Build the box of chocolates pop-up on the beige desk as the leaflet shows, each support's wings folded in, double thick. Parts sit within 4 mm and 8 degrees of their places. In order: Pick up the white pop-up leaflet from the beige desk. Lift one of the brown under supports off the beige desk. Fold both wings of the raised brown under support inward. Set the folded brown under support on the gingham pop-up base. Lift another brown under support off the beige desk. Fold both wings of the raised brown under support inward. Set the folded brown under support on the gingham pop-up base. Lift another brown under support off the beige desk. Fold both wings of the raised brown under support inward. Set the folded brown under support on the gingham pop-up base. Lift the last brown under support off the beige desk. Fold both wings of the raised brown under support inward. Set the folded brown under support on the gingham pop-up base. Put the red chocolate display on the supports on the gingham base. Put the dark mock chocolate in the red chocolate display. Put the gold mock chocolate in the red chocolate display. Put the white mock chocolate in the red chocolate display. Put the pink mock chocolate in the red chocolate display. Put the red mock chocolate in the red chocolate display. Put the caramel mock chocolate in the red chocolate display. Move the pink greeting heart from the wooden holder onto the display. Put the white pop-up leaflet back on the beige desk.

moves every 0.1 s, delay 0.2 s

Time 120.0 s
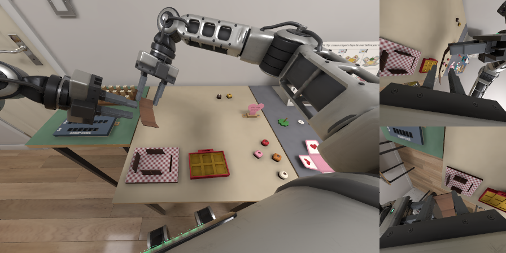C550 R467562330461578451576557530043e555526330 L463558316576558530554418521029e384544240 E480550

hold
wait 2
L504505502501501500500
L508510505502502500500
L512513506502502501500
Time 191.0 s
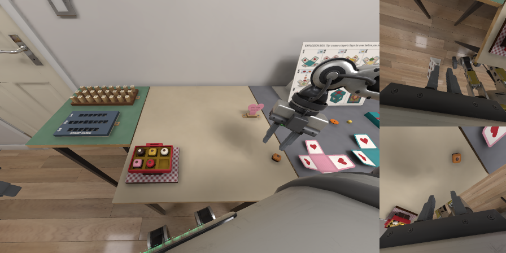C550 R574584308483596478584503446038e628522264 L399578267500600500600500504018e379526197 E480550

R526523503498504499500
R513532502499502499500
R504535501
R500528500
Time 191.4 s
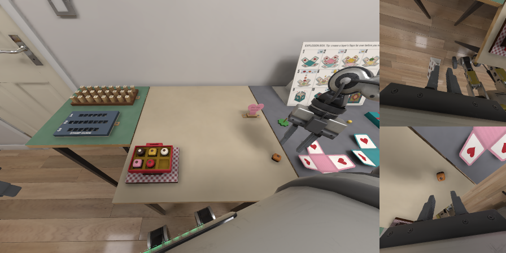C550 R586591309481595476580500440038e629520260 L399578267500600500600500504018e379526197 E480550

R499518500
R500509500
R500503500
hold
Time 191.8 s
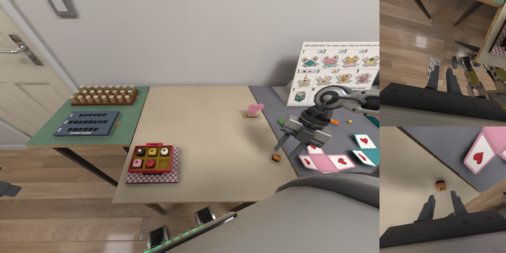C550 R587602309481595475580500440038e628521265 L399578267500600500600500504018e379526197 E480550

hold
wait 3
R498503499500499500500
R497508499500498500500
R498513499500498500500
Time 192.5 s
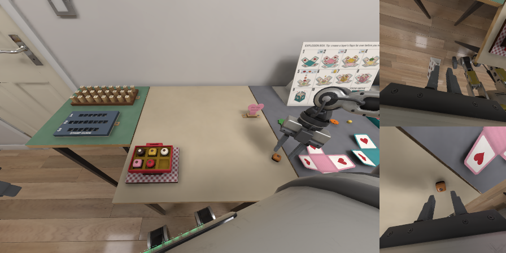C550 R587602309482595475580500440038e628521265 L399578267500600500600500504018e379526197 E480550

R499515500500498500500
R500512499
R499508500
hold
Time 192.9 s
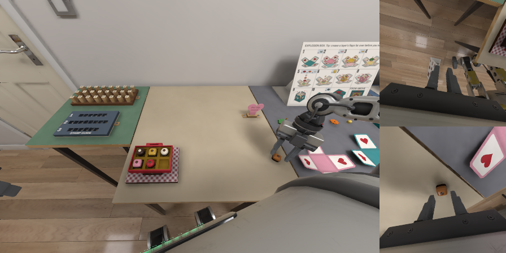C550 R586608309482595474582500443038e628522268 L399578267500600500600500504018e379526197 E480550

R500501500500500500485
hold
hold
hold
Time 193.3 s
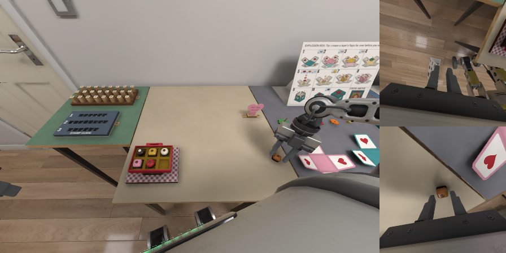C550 R586609309482595474582500443026e628522269 L399578267500600500600500504018e379526197 E480550

R500499500
R500495500
R500489500
R500481500e502499489
R500473500e502499486
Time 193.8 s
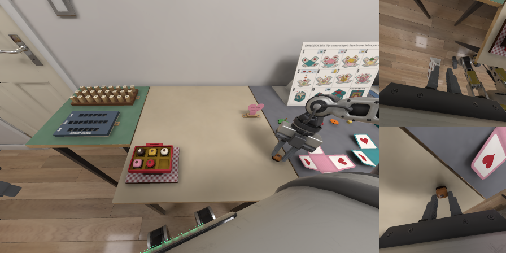C550 R586607309482595475582500443026e628521268 L399578267500600500600500504018e379526197 E480550

R499469500e501499488
R497469500e501499490
R489473499500498500500e500501497
R477480498500496500500
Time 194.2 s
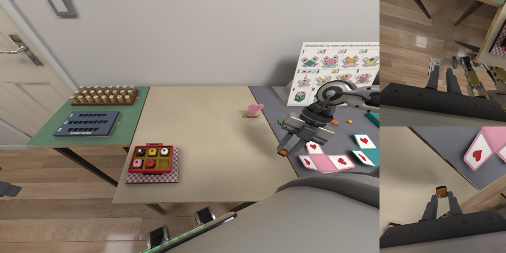C550 R585595309482595475582500443026e629521262 L399578267500600500600500504018e379526197 E480550

R462489496500493500500
R450496495501491500500
R444500494500490500500
R443500493500490500500
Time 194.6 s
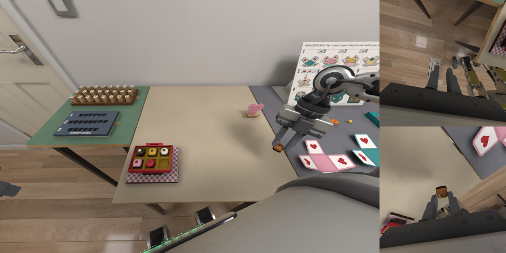C550 R573589307485595474586500449026e628522266 L399578267500600500600500504018e379526197 E480550

R443500493500490500500
R442500494501490500500
R442500494500490500500e465513560
R443500494500490501500
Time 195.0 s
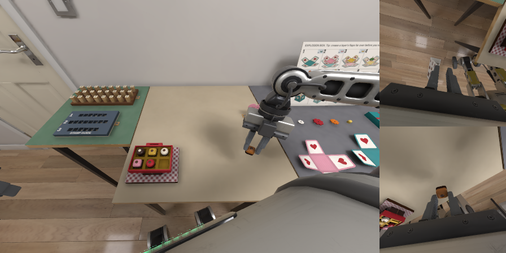C550 R545589303490596473594500465026e618529294 L399578267500600500600500504018e379526198 E480550

R443500494500490501500
R442500493500490500500
R442500494500490500500
R442500494500490501500e437507533
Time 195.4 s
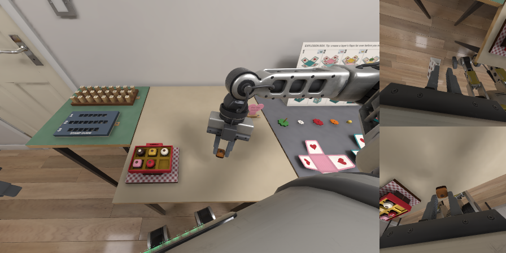C550 R524589300494596471597500478026e602533312 L399578267500600500600500504018e379526198 E480550

R443500493499490501500e437502526
R443500493499490501500e435504518
R446501494500491501500e440504511
R453502495500492501500
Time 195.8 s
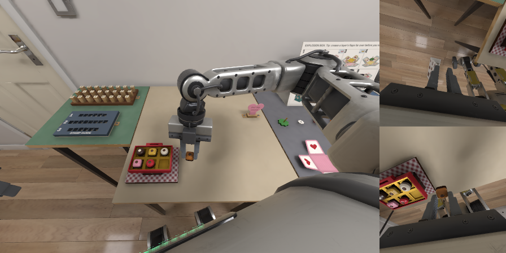C550 R499589297499595470600499493026e574536326 L399578267500600500600500504018e379526197 E480550

R467503497500494501500
R481504498500496501500
R492503499
hold
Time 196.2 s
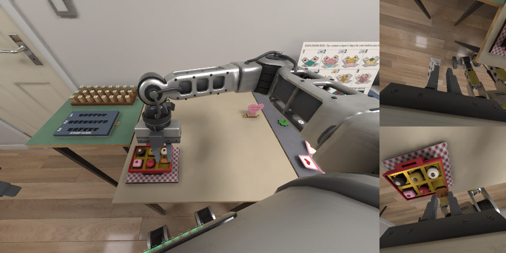C550 R481590294501595469600500503026e552538329 L399578267500600500600500504018e379526198 E480550

hold
hold
hold
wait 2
R500504500
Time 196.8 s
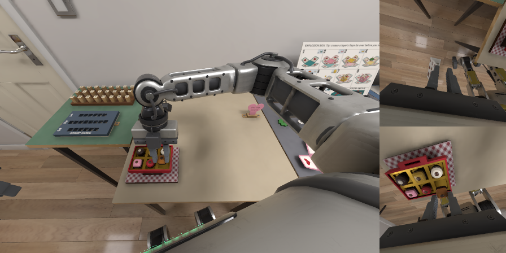C550 R480590294501595470600500504026e550538328 L399578267500600500600500504018e379526197 E480550

R500508500
R500511499
R499513499
R499511500
R500507500
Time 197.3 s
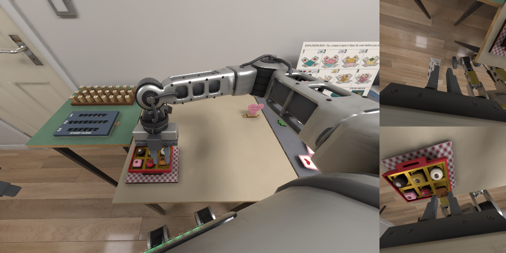C550 R480593294501595469600500504026e550540328 L399578267500600500600500504018e379526197 E480550

hold
R500501500500500500506
hold
R500499500
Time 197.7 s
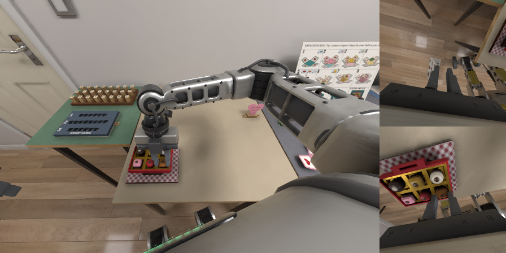C550 R480597294501595469600500504028e549542328 L399578267500600500600500504018e379526197 E480550

R500494500
R501488501500501499500
R508482506500504498500
R516479512501507498500
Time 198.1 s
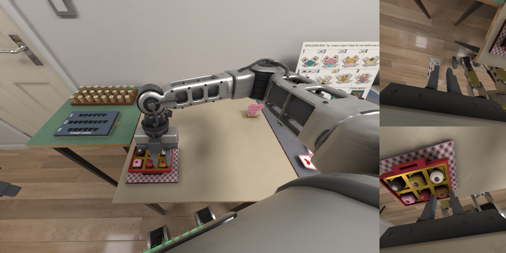C550 R480596294501595469600500504032e549541328 L399578267500600500600500504018e379526197 E480550

R529485521503512497500
R540493528504517495500
R547498533504520494500
R549500535504522494497
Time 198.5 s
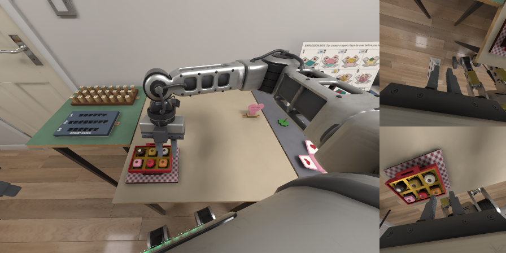C550 R487588299501596471600497493032e557536329 L399578267500600500600500504018e379526197 E480550

R550500536504522494500
R550500536504522495500
R550500536505522495500e542489481
R550501535505522495500
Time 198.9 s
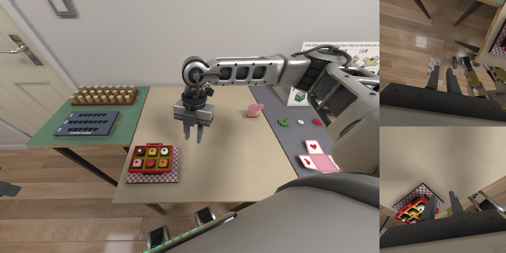C550 R507588315501597477592490462032e579533325 L399578267500600500600500504018e379526197 E480550

R550501535505522496500
R550500536504522496500
R550500536504522496500
R550500536505522497500
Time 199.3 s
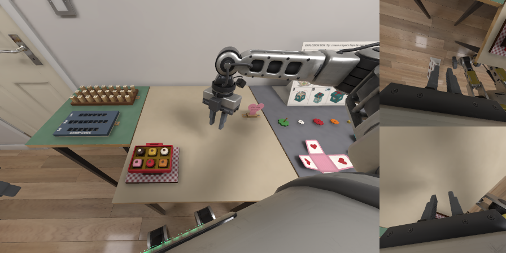C550 R529588331500599484573489433029e597530316 L399577267500600500600500504018e379526197 E480550

R549501535505522497500
R549500536505522497497
R550500536504523498497
R550500535505523499500
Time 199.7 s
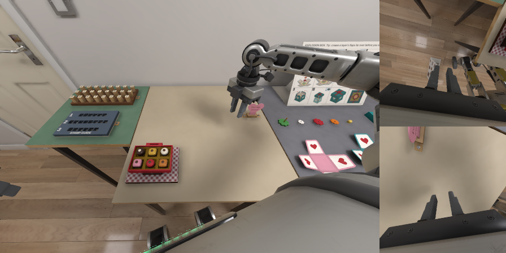C550 R550588347500600490547492412029e607529308 L399577267500600500600500504018e379526198 E480550

R547501533505521499500e505496495
R542502530504518499500
R530502522503513499500
R517503513502508499500
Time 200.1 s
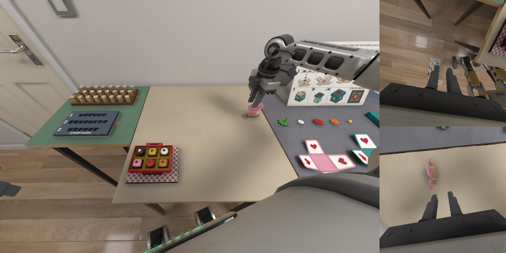C550 R571588363499600497514497401026e611528304 L399578267500600500600500504018e379526197 E480550

R507502507501504500500
hold
hold
hold
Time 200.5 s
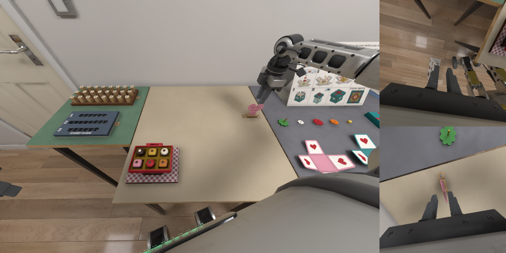C550 R580589370499600500500500400026e610529304 L399578267500600500600500504018e379526197 E480550

hold
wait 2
R498504498500499499500
R497508497500497499500
R497515497500497500500
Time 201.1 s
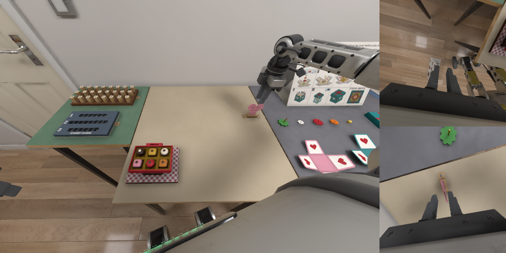C550 R580589370500600500500500400026e610529304 L399578267500600500600500504018e379526197 E480550

R498520498
R499521499500499500500
R500519500
R500514500
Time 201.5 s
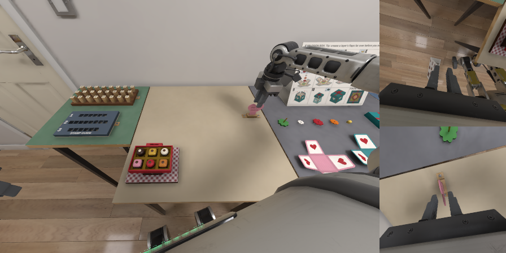C550 R579596368500600500503500400026e610531305 L399578267500600500600500504018e379526197 E480550

R500509500
hold
R500501500500500500474
hold
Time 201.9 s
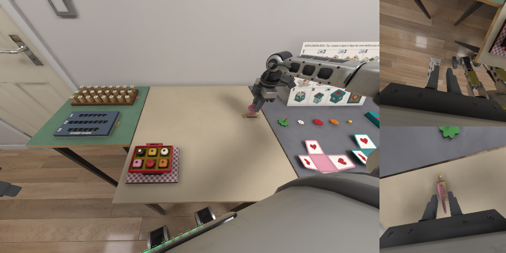C550 R579602368500600500504500400026e610532305 L399578267500600500600500504018e379526197 E480550

hold
hold
R500499500
R500495500
R500489500
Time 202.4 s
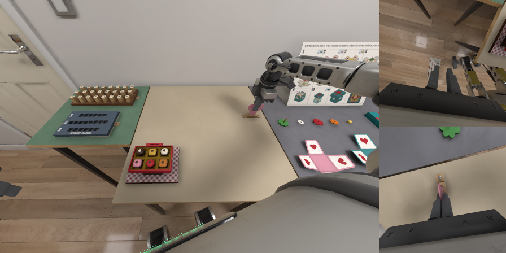C550 R579602368500600500504500400002e610532305 L399578267500600500600500504018e379526197 E480550

R500481500
R500474500
R500469500
R498468499
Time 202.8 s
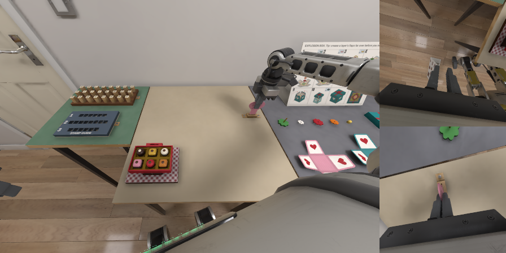C550 R579596368500600500504500400002e610530304 L399578267500600500600500504018e379526197 E480550

R491473496
R482479492
R469487486
R458495480
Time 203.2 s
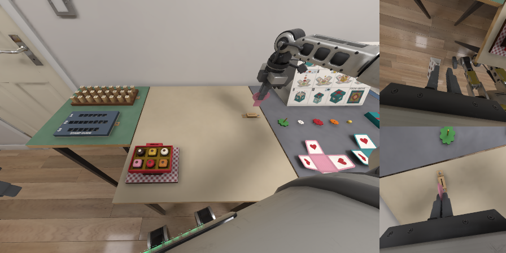C550 R577584368500600500504500400002e611528304 L399578267500600500600500504018e379526197 E480550

R451499477e493498509
R449500477e490497512
R448500476
R448500476
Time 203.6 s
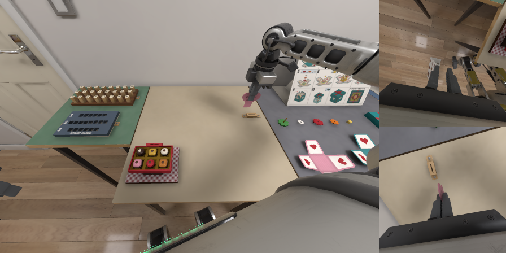C550 R561581359501600500504500400002e609527306 L399578267500600500600500504018e379526197 E480550

R448500476
R449500476
R449500476
R448500476
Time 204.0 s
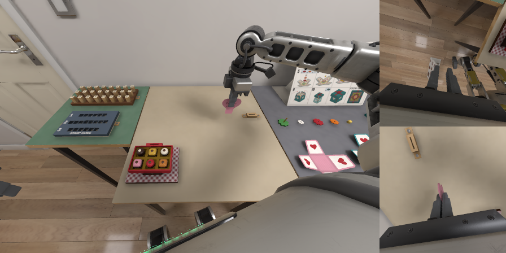C550 R538581349501600500504500400002e601527313 L399578267500600500600500504018e379526197 E480550

R448500476e462498522
R448500476
R449500476
R449500476
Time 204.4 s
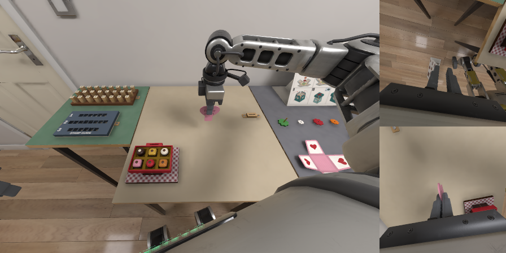C550 R514580336501600500504500400002e582527324 L399577267500600500600500504018e379526197 E480550

R448500476
R448500476
R449500477
R450501477
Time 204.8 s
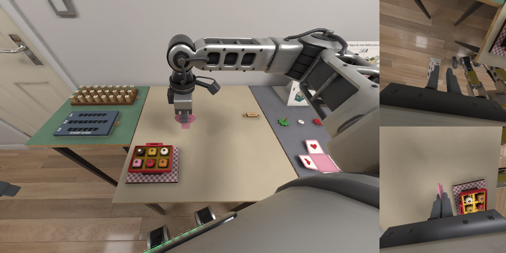C550 R491580325501600500504500400002e560528329 L399577267500600500600500504018e379526198 E480550

R458506480
R468510485
R481512492
R492511496
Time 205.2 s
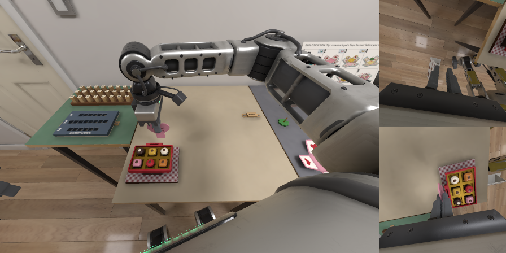C550 R474581316501600500504500400002e544528329 L399577267500600500600500504018e379526198 E480550

R498507499
R500502500
hold
hold
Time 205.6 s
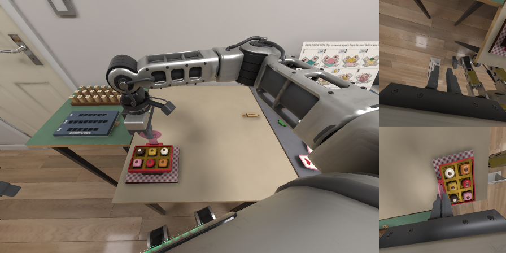C550 R468586313500600500504500400002e539531328 L399577267500600500600500504018e379526197 E480550

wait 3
R499501500
R499502501
R499503500
R500504500
R500505500
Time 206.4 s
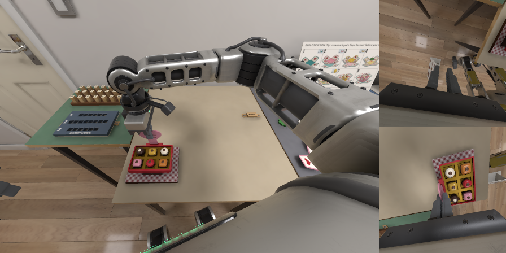C550 R468586314500600500504500400002e539531328 L399577267500600500600500504018e379526197 E480550

R500505500
R500505500
R500505500
hold
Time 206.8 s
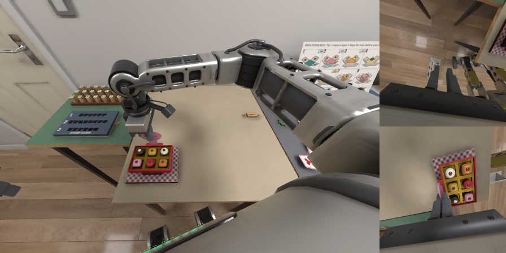C550 R468588313500600500504500400002e539532328 L399577267500600500600500504018e379526197 E480550

hold
hold
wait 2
R500500500500500500518
hold
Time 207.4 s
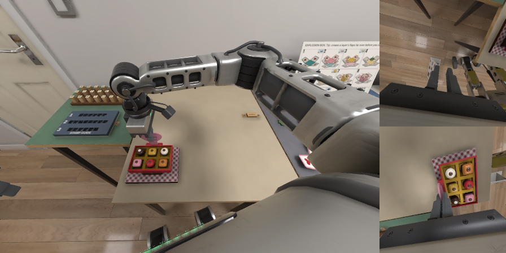C550 R468589314500600500504500400002e539532328 L399577267500600500600500504018e379526197 E480550

hold
hold
R500497500
R500492500
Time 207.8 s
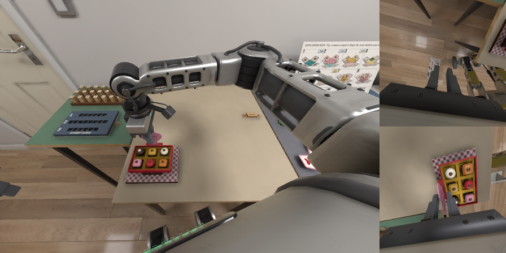C550 R468589314500600500504500400020e539532328 L399577267500600500600500504018e379526197 E480550

R501483500
R502474501
R508472502
R520478505
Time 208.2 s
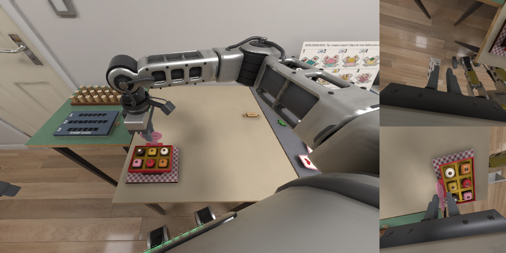C550 R468582314500600500504500400020e539529328 L399577267500600500600500504018e379526197 E480550

R533486508
R545494511
R551498513e553498500
R553500513e555498495
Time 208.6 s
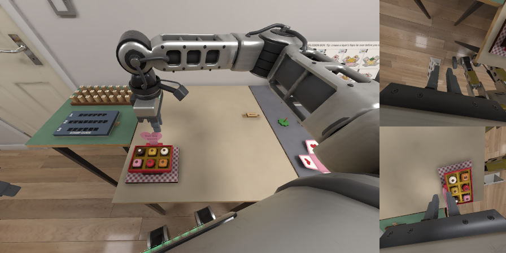C550 R479576316500600500504500400020e547526329 L399577267500600500600500504018e379526197 E480550

R553501513e555499490
R554501513
R553500513
R551501512
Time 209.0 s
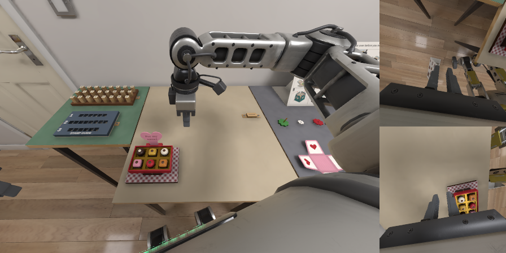C550 R502576323500600500504500400020e571526328 L399578267500600500600500504018e379526197 E480550

R543507510
R531514508
R518517505
R508516502
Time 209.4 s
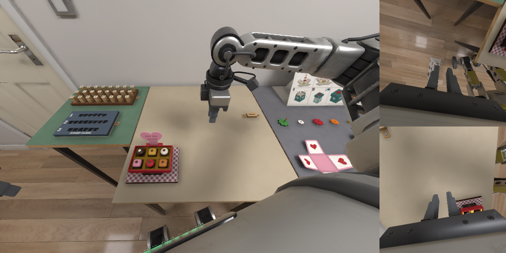C550 R523579329500600500504500400020e594528318 L399578267500600500600500504018e379526197 E480550

R502511500
hold
hold
hold
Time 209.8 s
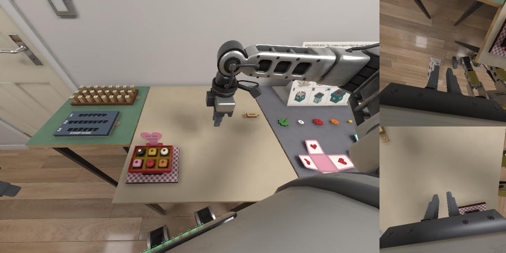C550 R525583329500600500504500400020e596529317 L399578267500600500600500504018e379526197 E480550

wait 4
B498500499
B491500496
R500500500 B481500491
B471500486
B462501482
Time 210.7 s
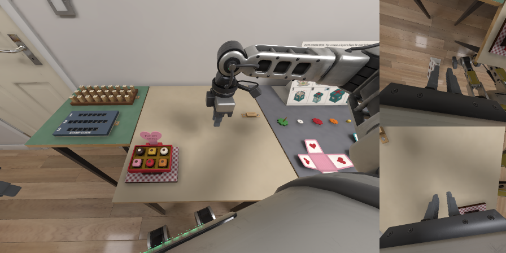C550 R525583329500600500504500400020e597529315 L399578267500600500600500504018e379526196 E480550

B454501478
B447501475
R501500499 B441501472
B437502470
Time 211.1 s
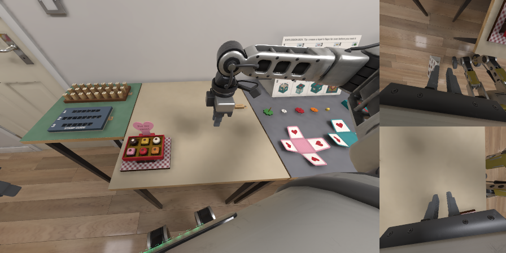C550 R525583329500600500504500400020e596529317 L399578267500600500600500504018e379526197 E480550

L500500500 B434502469
B432502468
B431502467
B432502468
